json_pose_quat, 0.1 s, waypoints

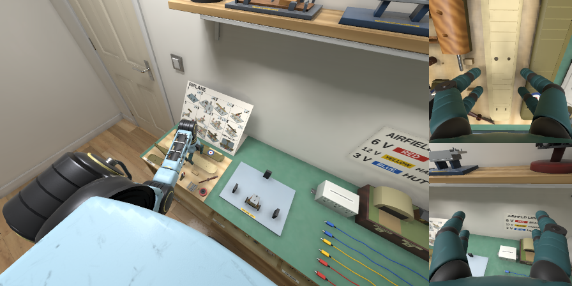R 444 -306 588, 94 18 -29, 17 -98 -5, 112, tips 19 -66 131, 19 66 131, -19 66 131, -19 -66 131. L 429 378 43, 0 0 -100, 100 -1 0, 64, tips 19 40 131, 19 -40 131, -19 -39 131, -19 40 131. Base. Head 33 52. Camera 116 40 729, 52 34 -79, 54 -84 0
{"right": {"position": [0.444, -0.306, 0.588], "rotation": [0.073, -0.802, -0.054, -0.590], "gripper": 0.112, "thumb": [0.019, -0.066, 0.131], "index": [0.019, 0.066, 0.131], "middle": [-0.019, 0.066, 0.131], "ring": [-0.019, -0.066, 0.131]}, "left": {"position": [0.429, 0.378, 0.043], "rotation": [0.002, 0.712, 0.703, 0.000], "gripper": 0.064, "thumb": [0.019, 0.040, 0.131], "index": [0.019, -0.040, 0.131], "middle": [-0.019, -0.039, 0.131], "ring": [-0.019, 0.040, 0.131]}, "base": [0.000, 0.000, 0.000], "head": [0.576, 0.907]}

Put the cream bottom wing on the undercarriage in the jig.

{"right": {"rotation": [0.072, -0.802, -0.055, -0.591]}, "left": {"position": [0.429, 0.378, 0.024], "middle": [-0.019, -0.040, 0.131], "ring": [-0.019, 0.041, 0.131]}}
